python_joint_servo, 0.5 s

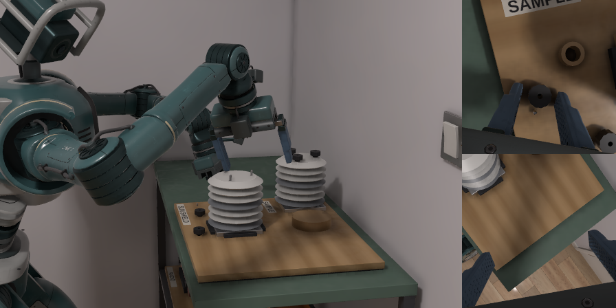R joints 106 74 -76 109 -77 93 154, 435 -325 241, 33 22 -92, 87 -46 20, 110. L joints 82 34 -86 111 70 -78 48, 466 67 36, 29 -17 -94, -49 -87 0, 39. Torso joints 324. Base. Camera 77 -1545 582, 24 94 -25, 97 -24 0
right.servo_j([1.858, 1.298, -1.322, 1.897, -1.336, 1.628, 2.683])
right.gripper.move(0.110)
left.servo_j([1.440, 0.601, -1.506, 1.936, 1.218, -1.368, 0.837])
left.gripper.move(0.039)
torso.move(0.324)
base.move(0.000, 0.000, 0.000)

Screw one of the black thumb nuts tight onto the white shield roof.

left.servo_j([1.441, 0.601, -1.505, 1.936, 1.221, -1.370, 0.837])
left.gripper.move(0.000)
